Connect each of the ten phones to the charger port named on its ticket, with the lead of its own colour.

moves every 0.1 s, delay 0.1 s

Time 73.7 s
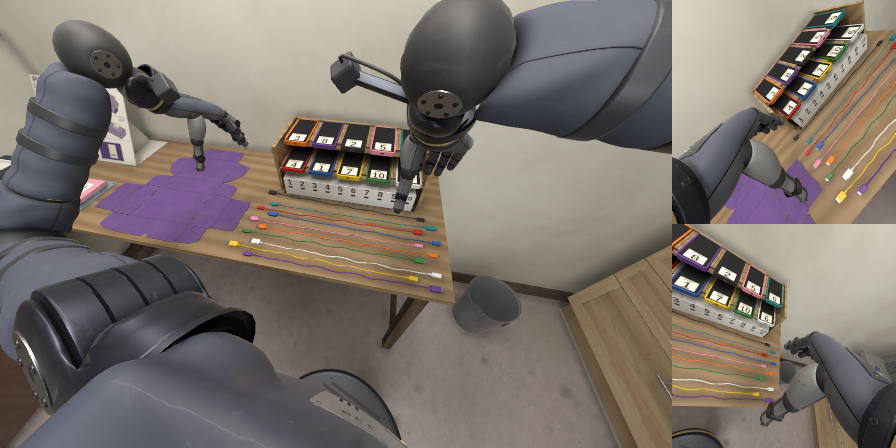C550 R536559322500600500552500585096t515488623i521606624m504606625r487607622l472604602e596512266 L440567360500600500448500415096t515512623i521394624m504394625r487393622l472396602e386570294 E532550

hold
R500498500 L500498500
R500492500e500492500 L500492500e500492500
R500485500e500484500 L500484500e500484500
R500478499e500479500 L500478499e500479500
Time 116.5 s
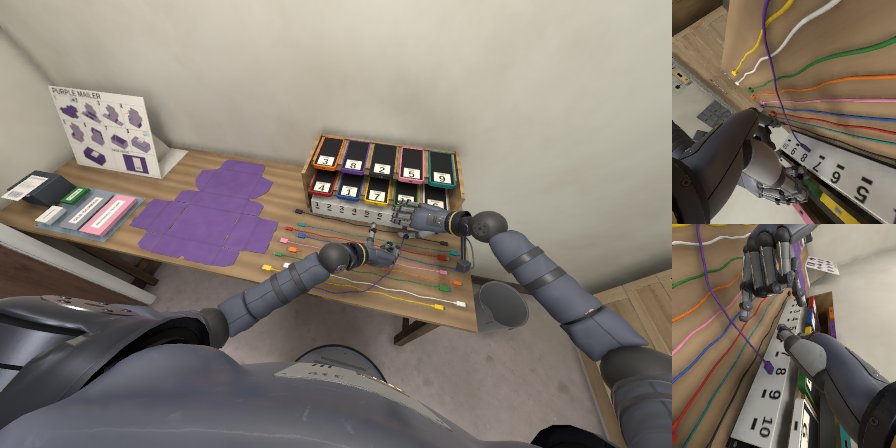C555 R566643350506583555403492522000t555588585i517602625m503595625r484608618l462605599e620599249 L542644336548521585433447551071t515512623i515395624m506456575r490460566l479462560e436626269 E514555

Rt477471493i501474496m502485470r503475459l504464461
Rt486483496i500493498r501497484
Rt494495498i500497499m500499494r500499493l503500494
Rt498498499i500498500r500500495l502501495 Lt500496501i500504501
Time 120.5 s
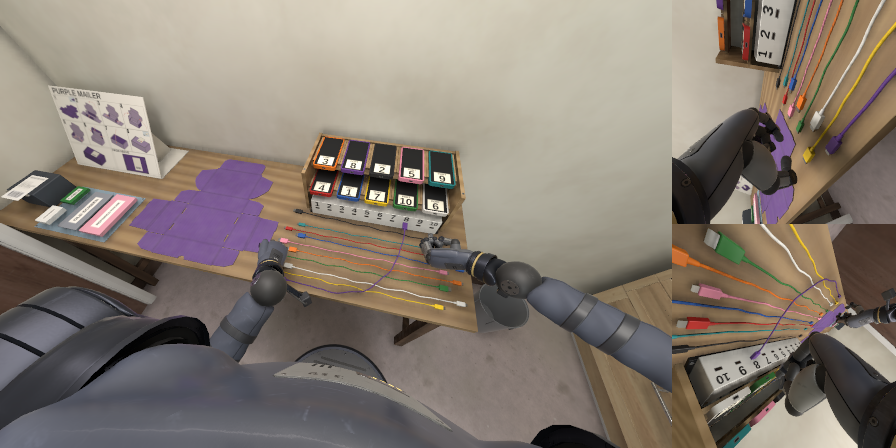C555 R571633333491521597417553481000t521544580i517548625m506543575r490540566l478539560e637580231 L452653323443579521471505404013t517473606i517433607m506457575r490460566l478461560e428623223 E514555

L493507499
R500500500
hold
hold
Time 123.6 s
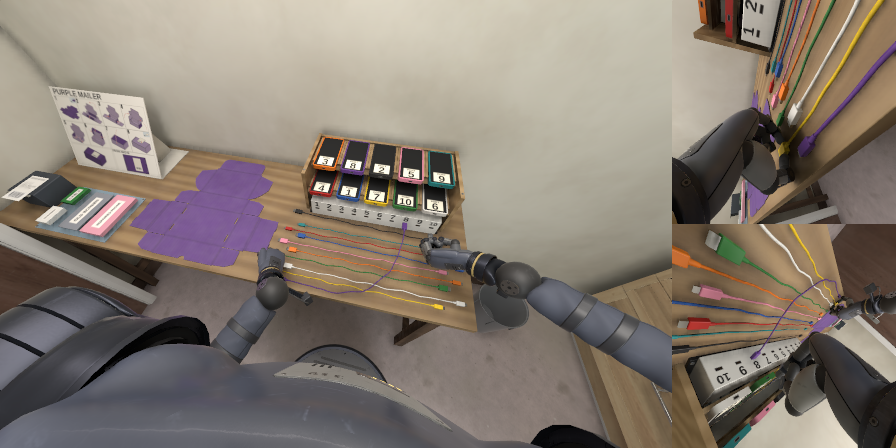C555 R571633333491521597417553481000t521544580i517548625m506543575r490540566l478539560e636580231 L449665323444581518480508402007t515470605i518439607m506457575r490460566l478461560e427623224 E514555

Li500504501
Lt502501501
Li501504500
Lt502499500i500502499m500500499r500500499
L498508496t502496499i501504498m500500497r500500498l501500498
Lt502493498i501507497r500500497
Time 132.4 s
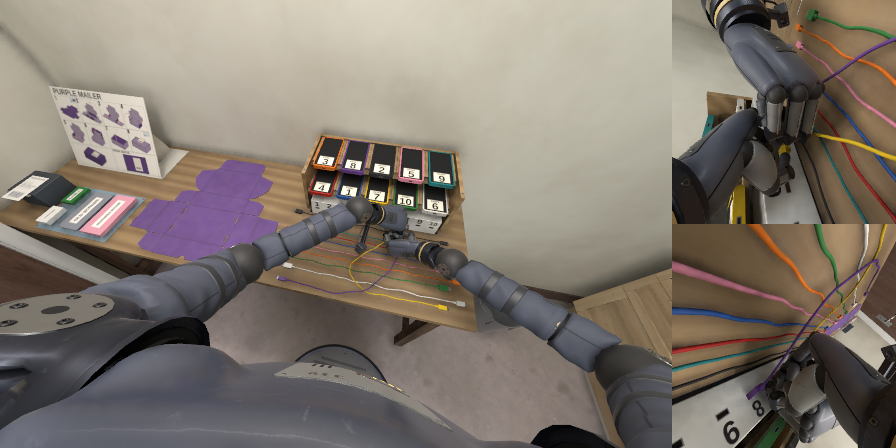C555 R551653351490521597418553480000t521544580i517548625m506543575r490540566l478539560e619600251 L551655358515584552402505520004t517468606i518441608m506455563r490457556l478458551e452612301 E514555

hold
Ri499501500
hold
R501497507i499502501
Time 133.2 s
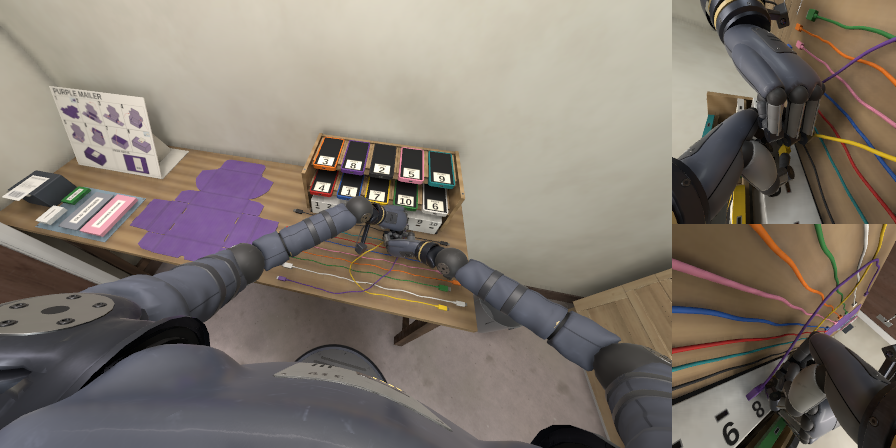C555 R551653351490522597418553479000t521544580i517548624m506543575r490540566l478539560e619600251 L551655359515584552402505520004t516468607i518441608m506455563r490457556l478458551e453612301 E514555

R504495516
R504494518
R503495518
R504494519
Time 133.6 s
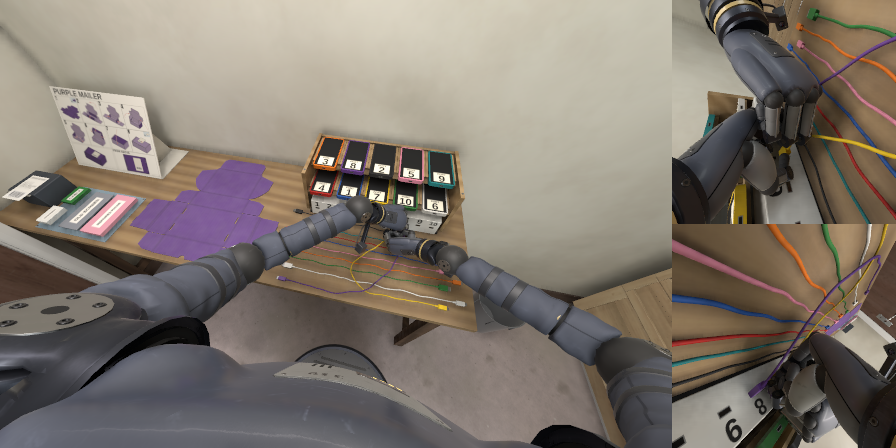C555 R552653353489522597418553479000t521544580i517549625m506543575r490540566l478539560e619598253 L551654359515584552402505520004t515468607i518441608m506455563r490457556l478458551e453612302 E514555

R504494521
Ri500499500
R504494521 Lt501494495i502509495
Ri500498499 L501502500
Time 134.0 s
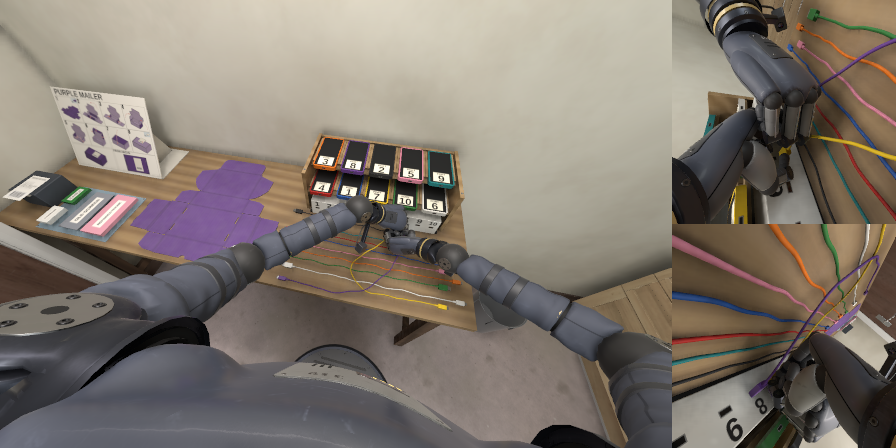C555 R552653353489523597418553478000t521544580i517550625m506543575r490540566l478539560e620597255 L551654360515584552402505520004t515468607i518441608m506455563r490457556l478458551e453612303 E514555

Ri500499500
R503494519 Lt500495497i501507497
R503495513 Lt500498499i500502499
R502497505i500498500 Lt500501500i500499500
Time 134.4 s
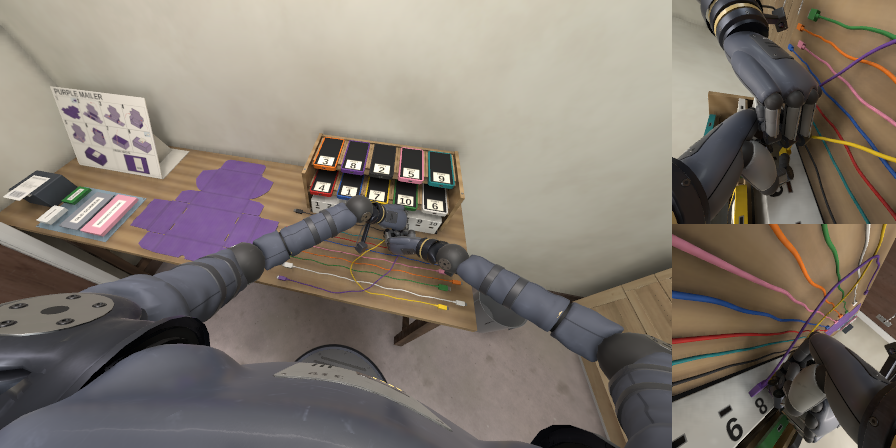C555 R552653353489523597418553478000t521544580i517550625m506543575r490540566l478539560e620597255 L551654359515584552402505520004t515468607i518442609m506455563r490457556l478458551e453612302 E514555

R501499496i500497499 Lt500502500i500497500
R501501487i501496499 Lt500504500i500496500
R506501476i500497499 Lt500505500i500496500
R512496470i500499500 L500500499t501505499i499492499m500501505r500500503l500501504
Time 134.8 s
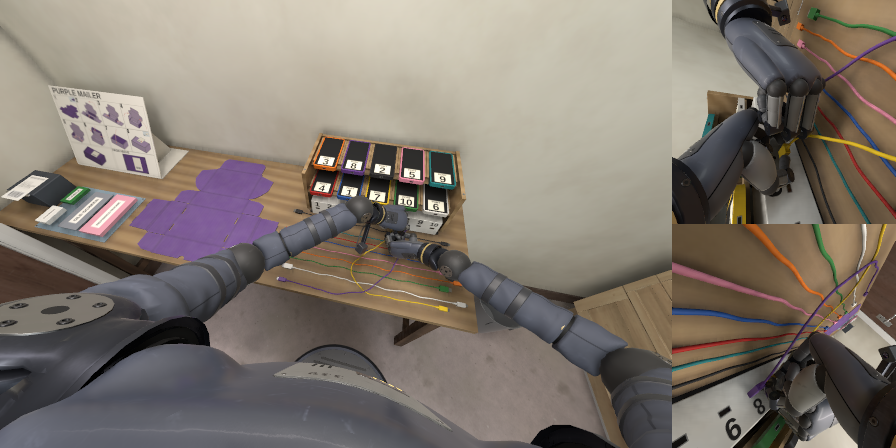C555 R553652349490521597418553480000t521544580i517548625m506543575r490540566l478539560e620599248 L552654358515584552402505520008t515470607i518440608m506455563r490457556l478458551e453612300 E514555

R516488468i500501500 L501497498t502501499i499492499m500502507r500501504l500501503
R516480470 L501493497i499492500m500501507r500502507l501502506
R513470480 L498490497i499498501m500500506r500501504l501500503
R508463490e512486484 L494487497i500501501r499499503l500500503
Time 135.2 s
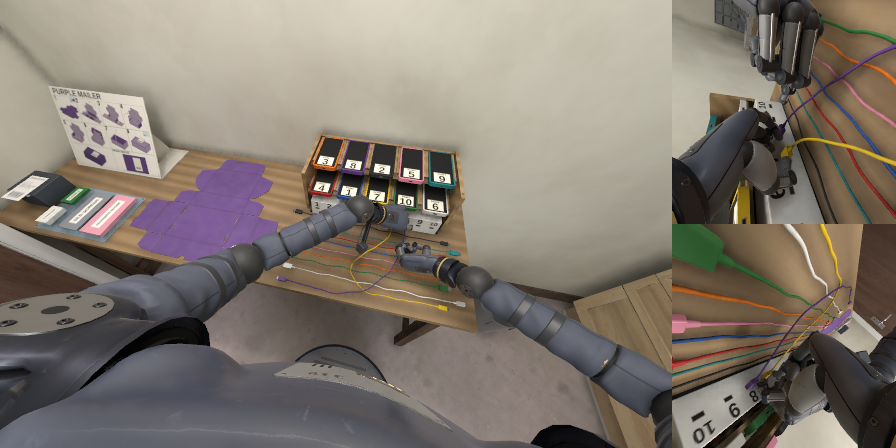C555 R559646336490521597418553480000t521544580i517548624m506543575r490540566l478539560e627596236 L551653357515584552402505520015t516473606i517431607m506457571r490459562l478460556e452612301 E514555

R503467499e507491493 L486482497i500503500r500500502l500500502
R500477503e504494500 L478478496500498500500m500500501r500500502
R500488504e502496502 L470482493500492500500
Re501498501 L466488489500486500500r500501501l501500501
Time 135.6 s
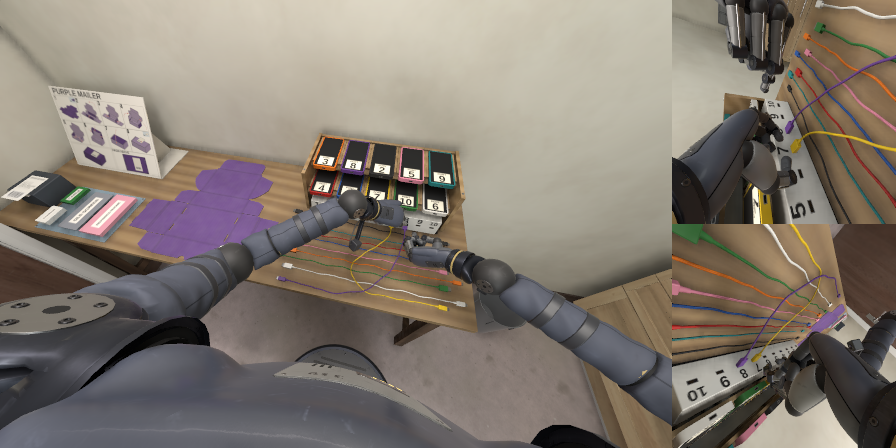C555 R561634335490521597418553480000t521544580i517548624m506543575r490540566l478539560e631591233 L545645355514584553402505518013t517473606i517433608m506457574r490459564l478460558e446612301 E514555

L465493487501482500500r500501501
R500500499 L466496487501480500500r500501501e484518469
L466498487501480501500e487517468
L466499488501481501500e489515468
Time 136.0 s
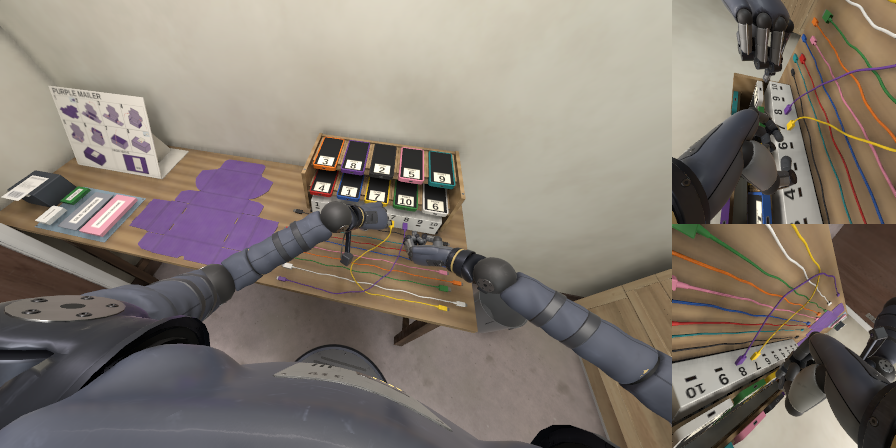C555 R561634335490520597418553480000t521544580i517548624m506543575r490540566l478539560e631590233 L530642350500584555401506492013t517473606i517433608m506457574r490460566l479460559e437617291 E514555

L466499488501481500500e490513469
L467499487501480500500e491511469
L467500487501480501500l500501500e493509469
L467500487501481501500e495508470
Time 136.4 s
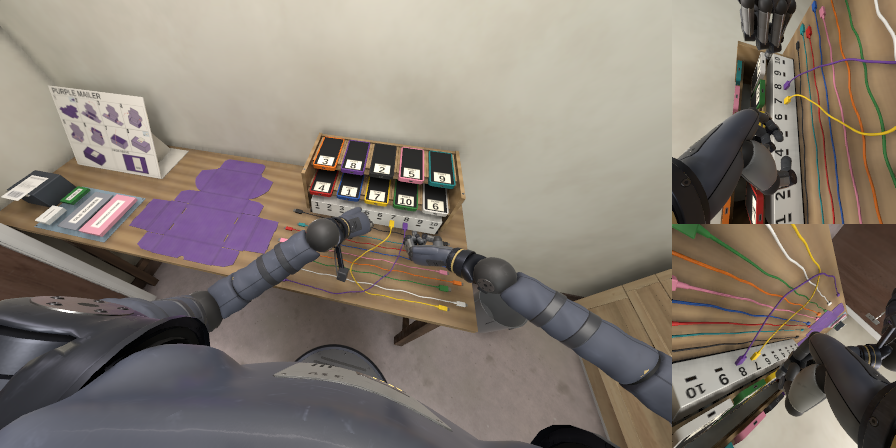C555 R561634335490520597418553480000t521544580i517548624m506543575r490540566l478539560e631591233 L514641345485583554407506464013t517473606i517433608m506457574r490460566l479460559e432623277 E514555

L467501487500481501500
L467500487500480501500
L467500487501480501500
L467501487501481501500
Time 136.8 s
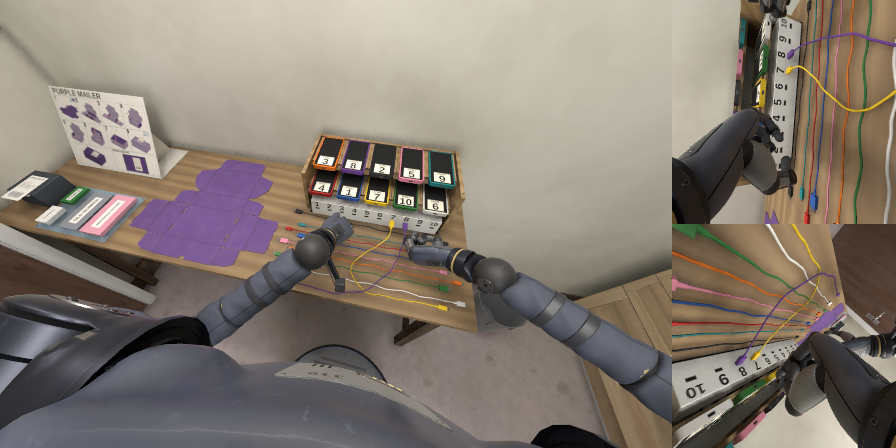C555 R561634335490520597418553480000t521544580i517548624m506543575r490540566l478539560e631590233 L500641339470582548421506439013t517473606i517433608m506457574r490460566l479461559e430626265 E514555

L467501487501481501500
L467501487501481501500
L467505487500481501500
L467510488500481501500
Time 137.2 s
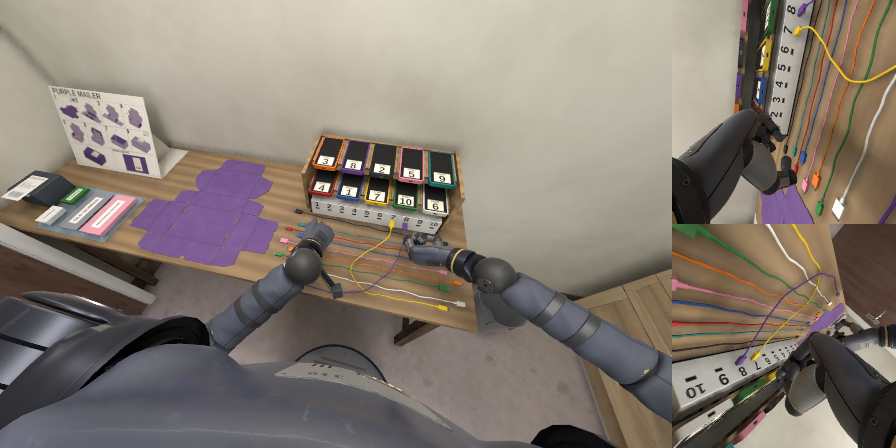C555 R561634335490520597418553480000t521544580i517548624m506543575r490540566l478539560e631590233 L487642333459582540438507422013t517473606i517433608m506457574r490460566l479461559e428627253 E514555

L469515489501482501500
L472520489501484501500
L476523490500486501500
L479524492500487501500
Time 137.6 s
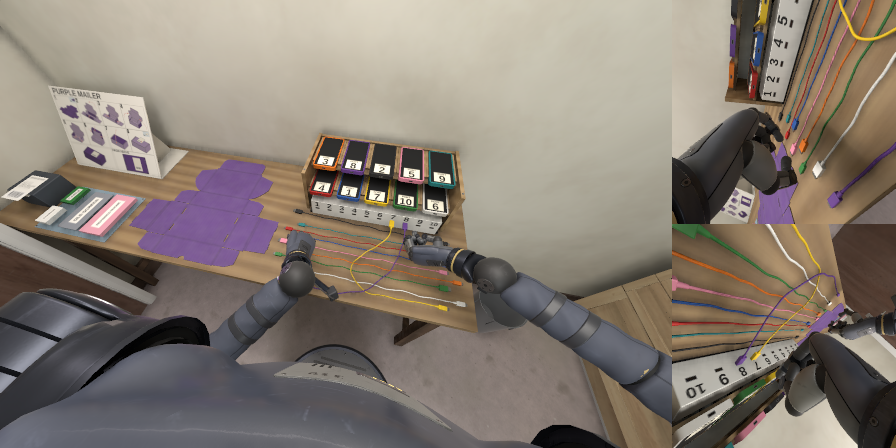C555 R561634335490520597418553480000t521544580i517548624m506543575r490540566l478539560e631590233 L472649327448581527462507408013t517473606i517433608m506457574r490460566l479461559e427627243 E514555

L483521493500490501500
L487515495500492500500e497498493
L493508497500496500500
L497503499
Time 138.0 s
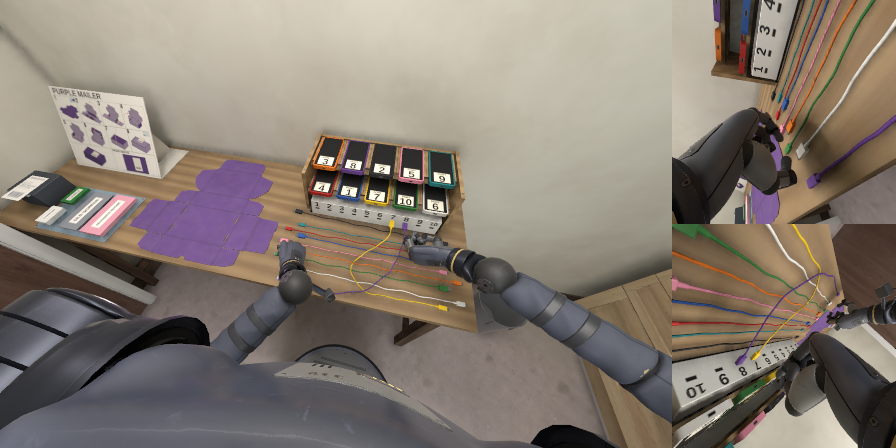C555 R561634335490520597418553480000t521544580i517548624m506543575r490540566l478539560e631591233 L465657324445581520476507403013t517473606i517433608m506457574r490460566l479461559e427626237 E514555

hold
hold
L501507501500498500500t501499500
L501514501500497500500t501497499i501503499
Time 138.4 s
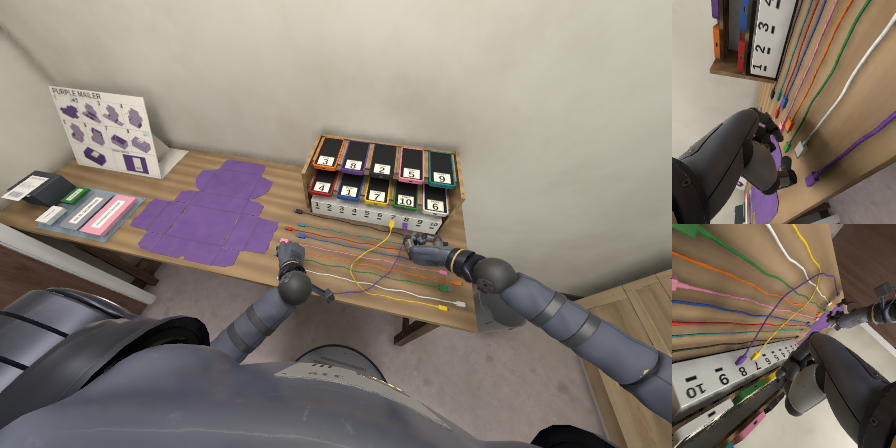C555 R561634335490520597418553480000t521544580i517548624m506543575r490540566l478539560e631591233 L465657324444581520476507403013t517473606i517433608m506457574r490460566l479461559e426626237 E514555

L501517501500497500500t500498500i500502500
L501515501t500498499i500502499
L500512500t500501500i500500501
L500509500t501500500
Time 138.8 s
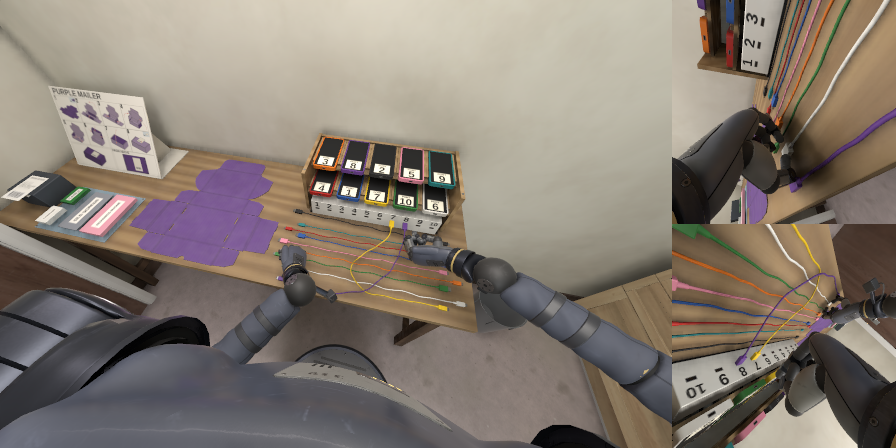C555 R561634335490520597418553480000t521544580i517548624m506543575r490540566l478539560e631591233 L465663325444581518479507402010t517471606i518435607m506457574r490460566l479461559e428626237 E514555

L499508499t502501501
hold
Lt503501502
Lt503502502
hold
L499506500t504502502
L499507500t504502503
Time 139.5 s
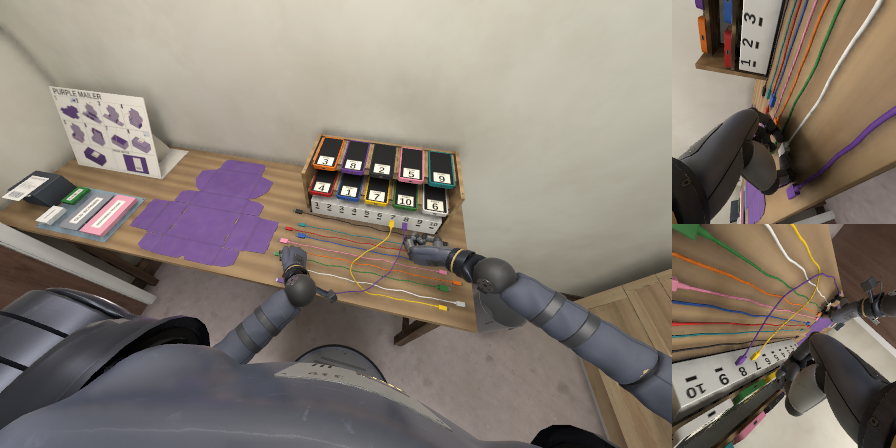C555 R561634336490520597418553480000t521544580i517548624m506543575r490540566l478539560e631591233 L465665325444581518479507402009t516470605i518435608m506457574r490460566l479461559e429627237 E514555

L499508499
Lt505503503
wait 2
Lt503497502i501505500
Lt502496501
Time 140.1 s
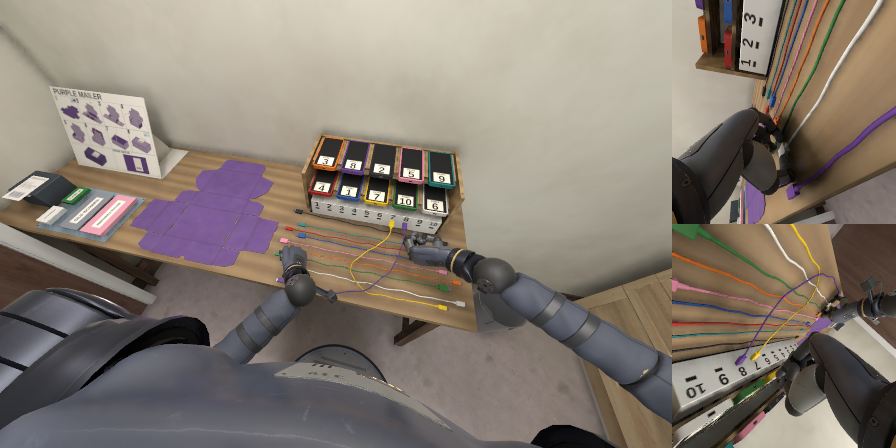C555 R561634336490520597418553481000t521544580i517548624m506543575r490540566l478539560e631591234 L465665325444581518479507402009t516470605i518435608m506457574r490460566l479461559e429627237 E514555

hold
Li500505500
L499508499499500501500
Lt502500501
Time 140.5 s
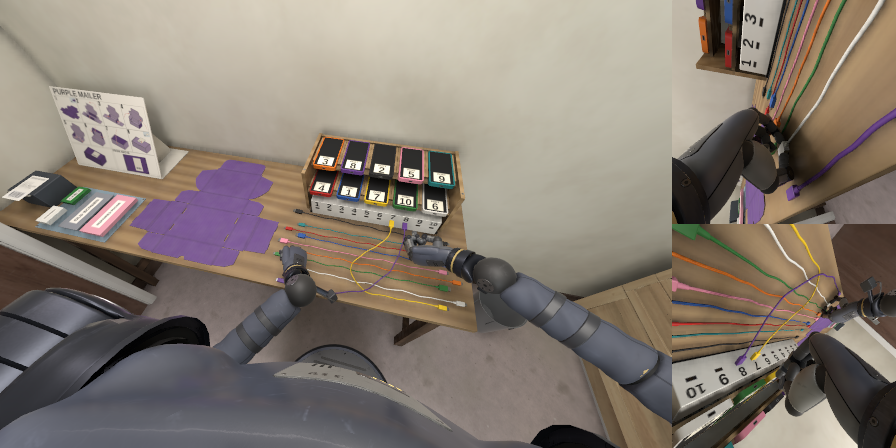C555 R561634336490520597417553481000t521544580i517548624m506543575r490540566l478539560e631591233 L465665325444581518479508402005t515468606i518438607m506457574r490460566l479461559e429627237 E514555

Lt502501500i500501500
Lt503497499i501504499m500500498r500500498l500499499
Lt503494498i501506498m500500497r500500497l501500497
L499507498m500500497r500500497l501499497
Li501507498m500500497r500500497
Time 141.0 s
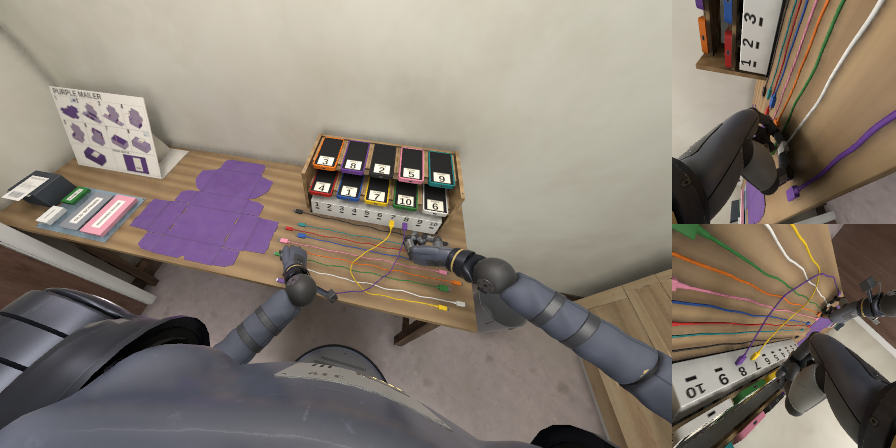C555 R561634336490520597418553481000t521544580i517548624m506543575r490540566l478539560e631591233 L465665326444581518479508402004t516467605i518439607m506457572r490460564l479461558e429627237 E514555

Lm500500497r500500497l500500498
Lt502495499m500500497r500500497l500500498
hold
L499505498i501508498m500500497r500499497l500499498
L499501498
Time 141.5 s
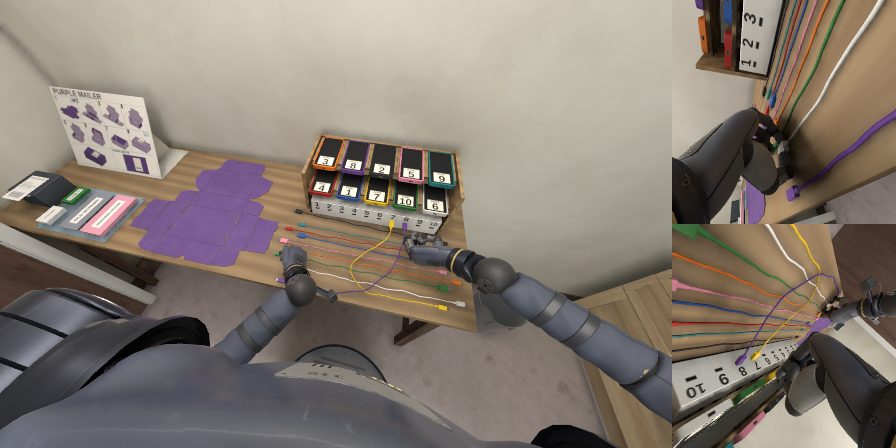C555 R561634336490520597418553481000t521544580i517548624m506543575r490540566l478539560e631591233 L465665326444581518479508402003t516466605i518439607m507457568r490460560l479460554e429627237 E514555

L499497498t502495498m500500497l500499498
L499493498t502494498m500499498r499499498l500499498
L499490499t501494498m500499498
L500490500t501497499i501504498r500499499l500499499
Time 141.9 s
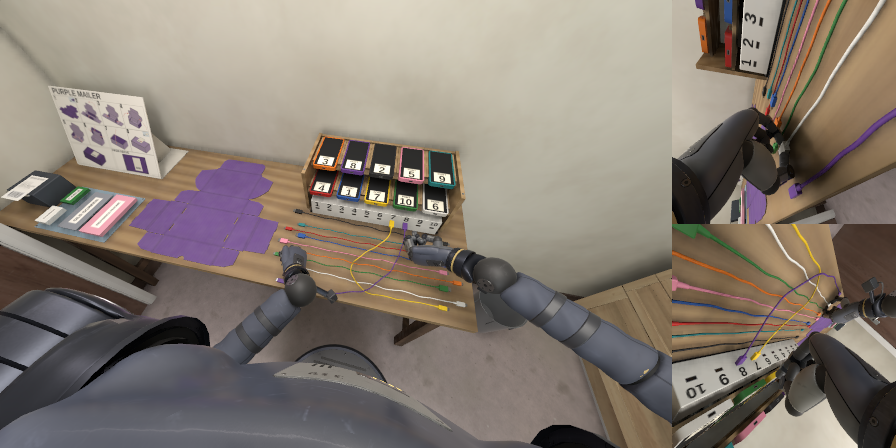C555 R561634335490521597418553480000t521544580i517548624m506543575r490540566l478539560e631590233 L465664325444581517479507402004t517467606i518440608m507457564r490459557l478459552e429627236 E514555

L500492500r500499500
Lt500497499m500500501r500499501l501500501
hold
Lm500500502r500500501
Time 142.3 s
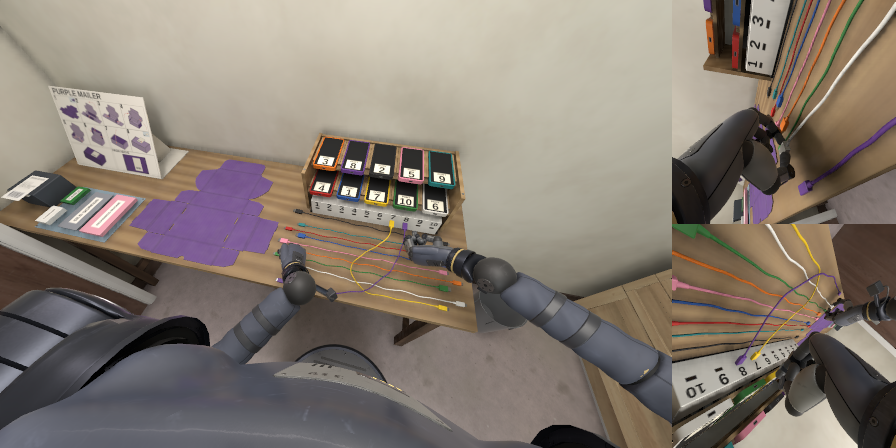C555 R561634335490520597418553480000t521544580i517548624m506543575r490540566l478539560e631590233 L465660325443581518479507402004t517467606i518440608m507456563r490458557l478458551e429627237 E514555

hold
L501498502500501500500
L504495504500504500500
L507490507500509500500
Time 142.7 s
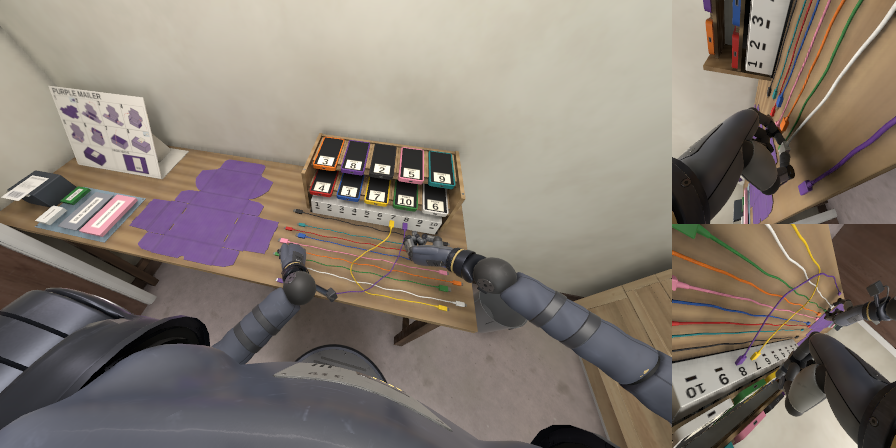C555 R561634335490520597418553480000t521544580i517548624m506543575r490540566l478539560e631590233 L465660325443581518479507403004t517467606i518440608m507456565r490458557l479458552e429627237 E514555

L510486511500514500500
L512483513500516500500
L513481514500518500500
L515482514500518499500e482495523
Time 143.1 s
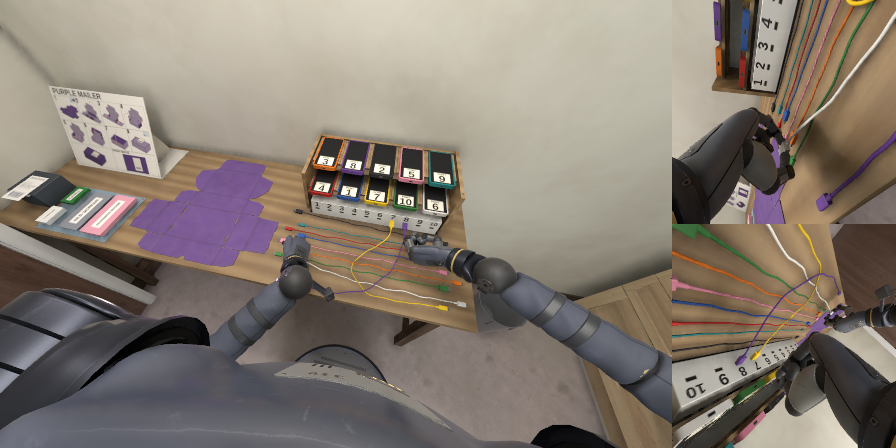C555 R561634335490520597418553480000t521544580i517548624m506543575r490540566l478539560e631590233 L469654329447580527462506408004t517467606i518440608m507456565r490458557l479458552e425626242 E514555

L516484512500519499500
L517488510500519500500
L519490509499518500500
L520493508499518499500
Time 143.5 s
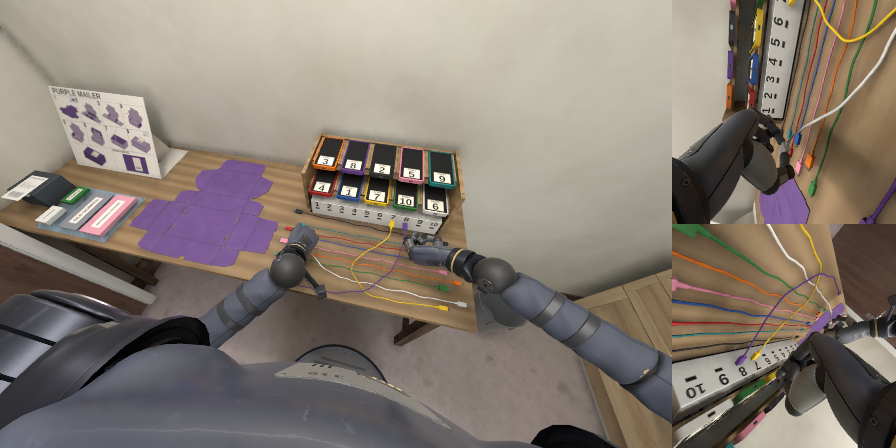C555 R561634335490520597418553480000t521544580i517548624m506543575r490540566l478539560e631590233 L475648335456581539441507420004t517467606i518440608m507456565r490458557l479458552e418623251 E514555

L521495507499518499500
L522498505499519499500t500497498
L523499505499519499500t500496498m500500499
L523500504499518499500t500495498i501505498r500499499
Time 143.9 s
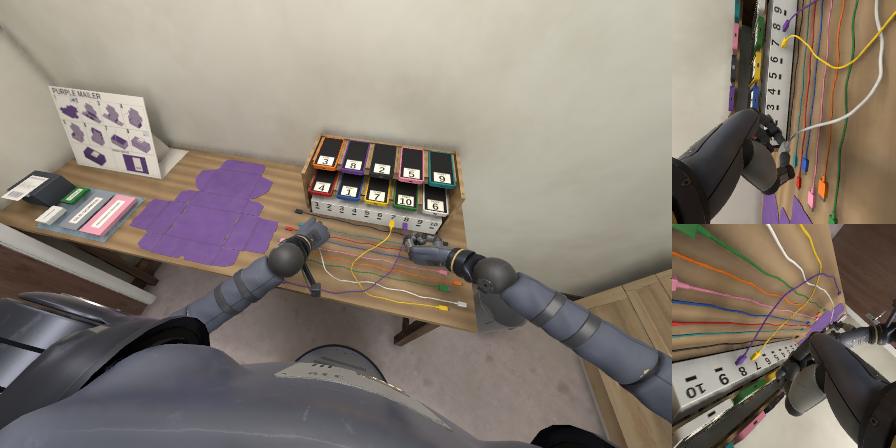C555 R561634335490520597418553480000t521544580i517548624m506543575r490540566l478539560e631590233 L485645338467581549422506438004t517467606i518440608m507456565r490458557l479458552e414621260 E514555

L524500504499518499500i501506497m500499498l500500499
L524500504499519500500i501505497
L523500504499519500500t500496498i500504498
L523500504499518499500i500505497
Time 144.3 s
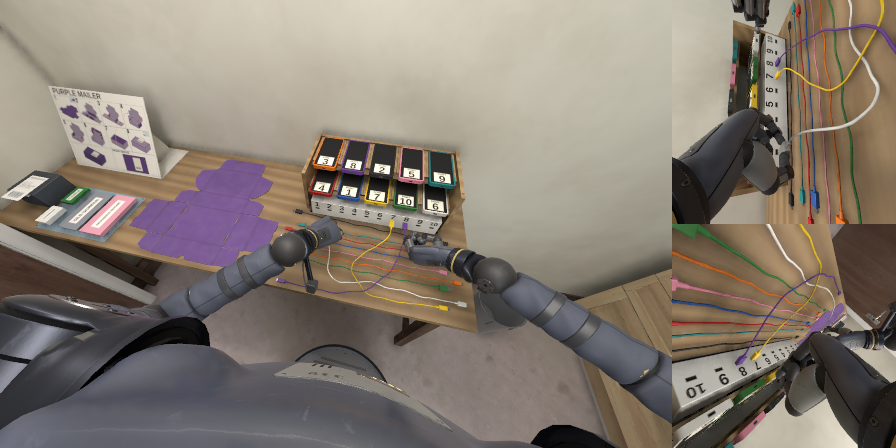C555 R561634335490520597418553480000t521544580i517548624m506543575r490540566l478539560e631590233 L497645341484582555407505465004t516467606i519440608m507455563r490457557l478458551e412617270 E514555

L524500504499518499500t501495498i501506497r499500499
L524500504499519500500t501494497i502507496
L524500504499519500500t501493497i502508496
R497503499 L527501504499518500500
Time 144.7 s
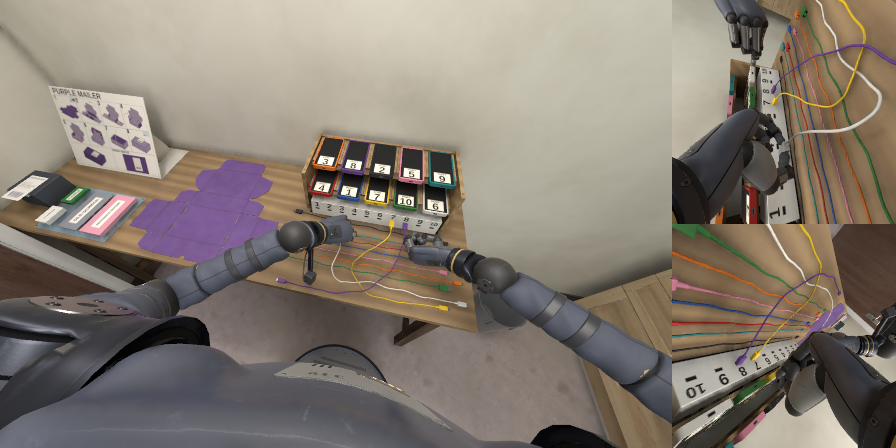C555 R561634335490520597418553480000t521544580i517548624m506543575r490540566l478539560e631591233 L506645342497583556401505488004t516467606i518440608m507455563r490457556l478458551e412613281 E514555

R492508498 L533503504499518500500
R485515496 L538506504499515499500t500494498i500506497
R478522494500501500500 L541509504499510499500t500494497i500507496
R474525496 L540511504499505500500
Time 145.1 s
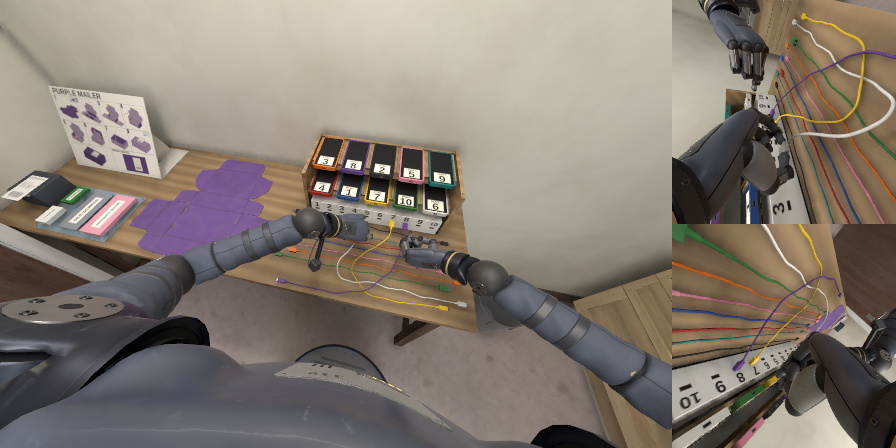C555 R558636335490520597418553480000t521544580i517548624m506543575r490540566l478539560e628594233 L519646344511583554401505514004t516467606i519440608m507455563r489457556l478458551e419609293 E514555

R475524501 L536511507
R479521508 L527511512t501493497
R482519512 L516510517
R485515513 L508507519
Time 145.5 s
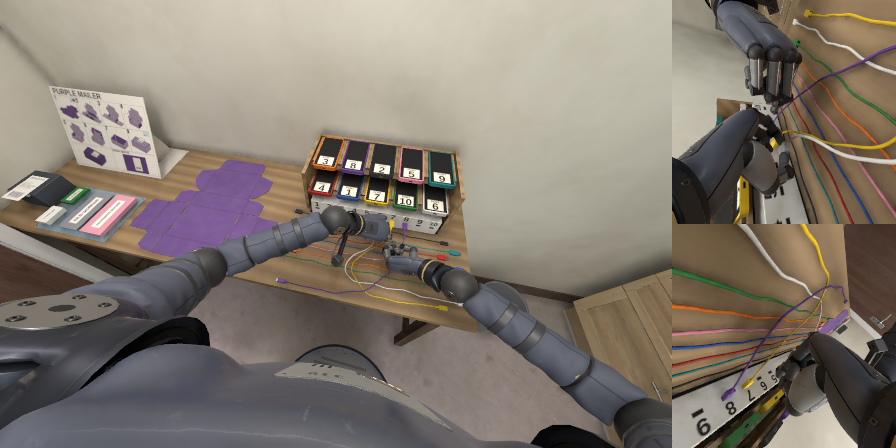C555 R547647335491520597417553481000t521544580i517548624m506543575r490540566l478539560e619606234 L536652348515584552402505520004t516467606i518440608m507455563r489457556l478458551e433611299 E514555

R488511512 L504505518t501496498i501505497
R493507508 L503503512t501498499i501504498
R497503503 L501501505m500501501r500500501l500500501
Lt500498499
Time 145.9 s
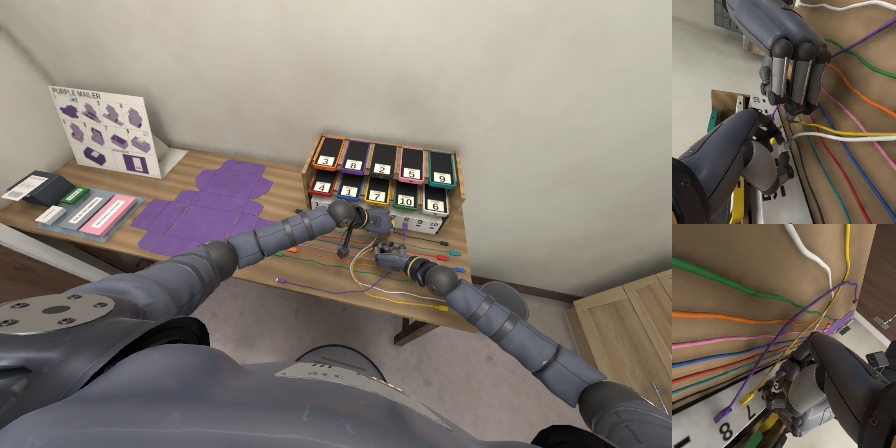C555 R542652340491520597417553481000t521544580i517548624m506543575r490540566l478539560e614610238 L539654355515584552402505520004t516467606i518440608m507455563r489457556l478458551e438610302 E514555

hold
hold
R500499503 L500500502
R500499506 L500500504
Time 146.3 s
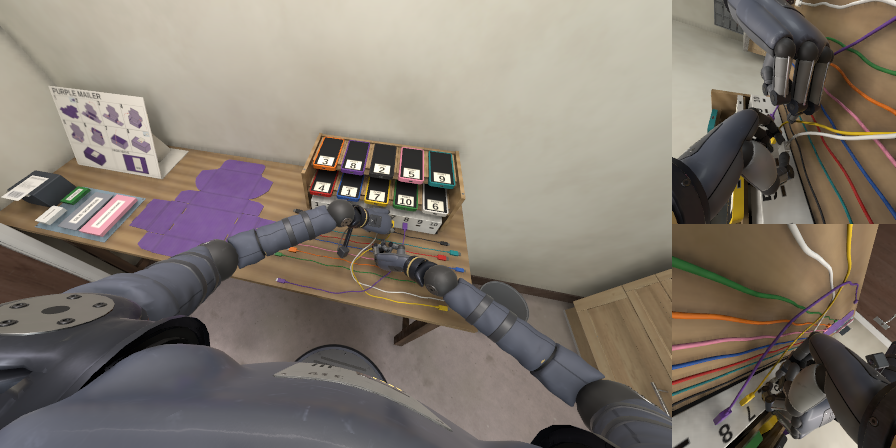C555 R542652340491520597417553481000t521544580i517548624m506543575r490540566l478539560e613610238 L539654355515584553402505520004t516467606i518440608m507456564r490457557l478458552e438610302 E514555

R499500510 L501500506
R498501512 L501500506
R497501512 L502499505
R498501512 L501500505
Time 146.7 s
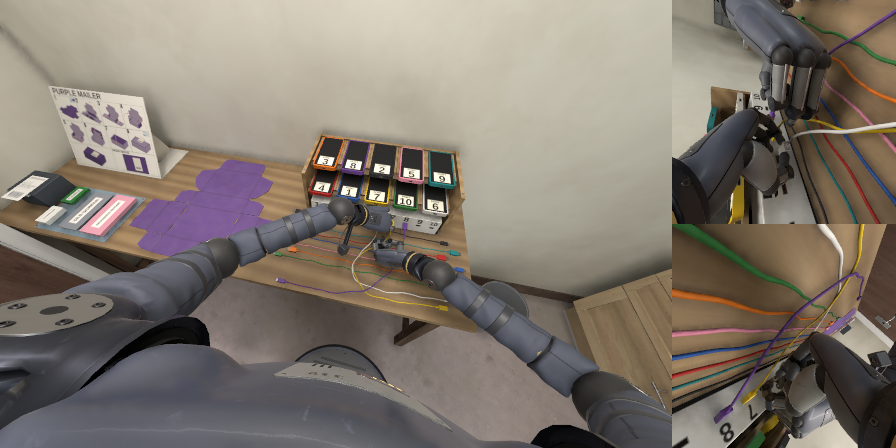C555 R541652344491520597417553481000t521544580i517548624m506543575r490540566l478539560e612609242 L539654357515584553402505520004t516467606i518440608m507456564r490457557l478458552e439609303 E514555

R498500511 L501500504
R498500510 L501500503
R498500508
R499500508 L500500501
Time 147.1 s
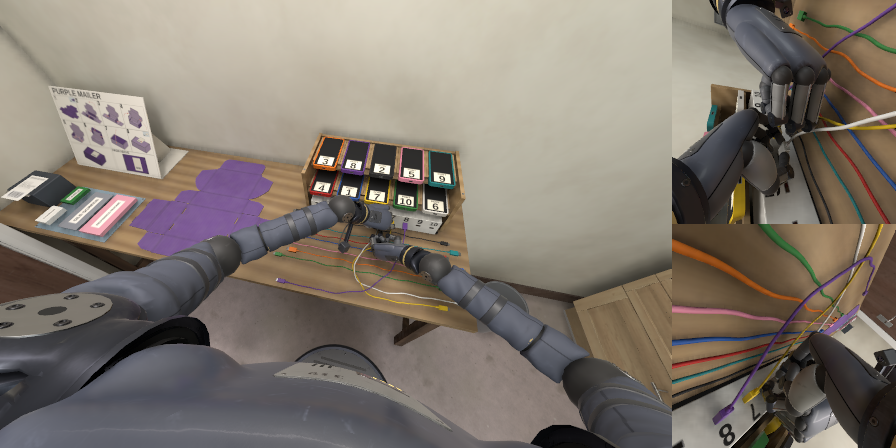C555 R540653348491520597417553481000t521544580i517548624m506543575r490540566l478539560e611609246 L540654359515584553402505520004t516467606i518440608m507456564r490457557l478458552e440608304 E514555

R500499507 L500500501
R500500506 L501500501
R500500505e497501502 L501499501
R500500505e497501502 L501499501
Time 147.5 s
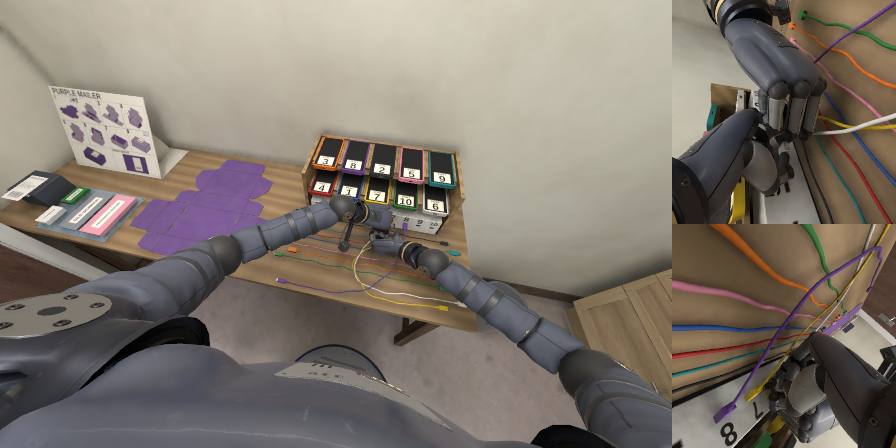C555 R540653351491521597417553481000t521544580i517548624m506543575r490540566l478539560e611608249 L540654359515584552402505520004t516467606i518440608m507456564r490457557l478458552e440608304 E514555

R501500505i499503501e499499504 L500500501
R503499507 L500500501
R503498508
R503497509 L501500501t500496498m500500501
